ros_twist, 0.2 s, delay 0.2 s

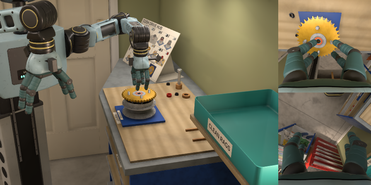R 560 -191 372, 0 0 -100, 0 100 0, 112, tips 19 -66 131, 19 66 131, -19 66 131, -19 -66 131. L 314 376 172, -1 0 -100, 88 -48 -1, 38, tips 19 28 131, 19 -26 131, -19 -26 131, -19 26 130. Base. Camera 1361 -612 785, -66 62 -41, 68 73 0

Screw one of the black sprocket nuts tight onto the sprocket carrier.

right_twist: {linear: {x: 0.007, y: -0.009, z: -0.002}, angular: {x: 0.01, y: 0.00, z: 0.00}}
right_gripper: {position: 0.112}
right_thumb: {thumb_x: 0.000, thumb_y: 0.000, thumb_z: 0.000}
right_index: {index_x: 0.000, index_y: 0.000, index_z: 0.000}
right_middle: {middle_x: 0.000, middle_y: 0.000, middle_z: 0.000}
right_ring: {ring_x: 0.000, ring_y: 0.000, ring_z: 0.000}
left_twist: {linear: {x: 0.004, y: -0.008, z: 0.002}, angular: {x: 0.01, y: 0.01, z: 0.00}}
left_gripper: {position: 0.040}
left_thumb: {thumb_x: 0.000, thumb_y: 0.000, thumb_z: 0.000}
left_index: {index_x: 0.000, index_y: 0.000, index_z: 0.000}
left_middle: {middle_x: 0.000, middle_y: 0.000, middle_z: 0.000}
left_ring: {ring_x: 0.000, ring_y: 0.000, ring_z: 0.000}
cmd_vel: {linear: {x: -0.125, y: 0.071}, angular: {z: 0.01}}
